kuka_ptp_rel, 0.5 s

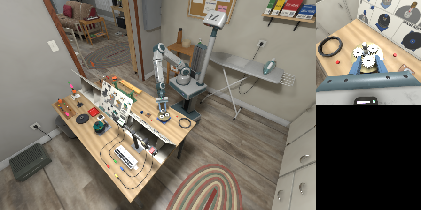R joints 28 46 57 121 3 -1 121, 540 272 905, 32 66 -68, 90 -43 1, 38. Torso joints 483. Base. Camera 1014 924 1811, -38 -58 -72, -84 55 -1

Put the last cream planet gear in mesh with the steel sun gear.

PTP_REL {A1 -0.49, A2 1.43, A3 -0.81, A4 0.11, A5 -0.34, A6 -1.22, A7 -0.76}
GRIP(28.3)
